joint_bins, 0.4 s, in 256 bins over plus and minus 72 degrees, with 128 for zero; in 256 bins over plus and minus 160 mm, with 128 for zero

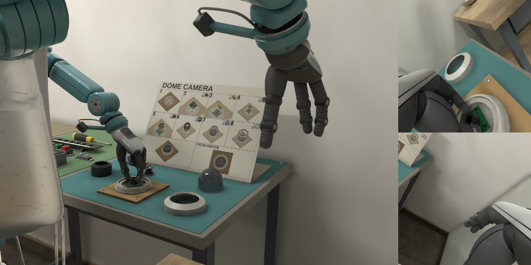R joints 20 142 -50 130 -37 10 157, 313 -473 274, 0 0 -100, 100 0 0, 96, tips 15 -12 123, 21 106 124, 4 106 125. L joints 82 36 -114 102 77 -24 -8, 412 66 39, 2 -3 -100, -25 97 -3, 11, tips 15 -29 124, 15 -64 125, 7 -45 63. Torso joints 393. Base. Camera -136 -744 392, 68 69 -23, 71 -70 1

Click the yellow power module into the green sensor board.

128 128 128 128 128 128 128 255 128 128 128 128 128 128 128 128 128 135 135 133 125 158 119 100 48 128 132 128 128 123 128 128 128 133 128 128 128 128
